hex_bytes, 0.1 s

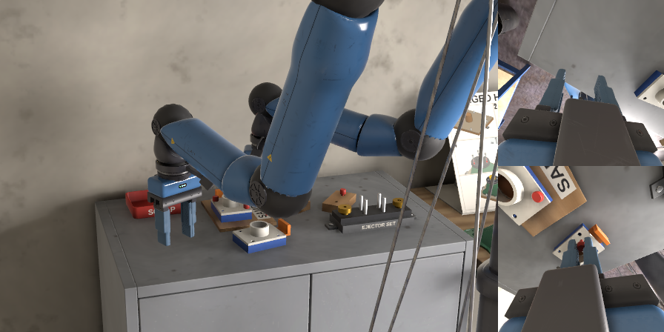R 39 664 1605, 1 100 -1, 100 -1 -7, 13. L -141 667 1454, 0 100 0, 74 0 68, 49. Base. Camera 1639, 0 34 94, 100 0 0

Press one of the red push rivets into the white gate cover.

7FD7FE806800800800FFF8008008008008008007B5800800800
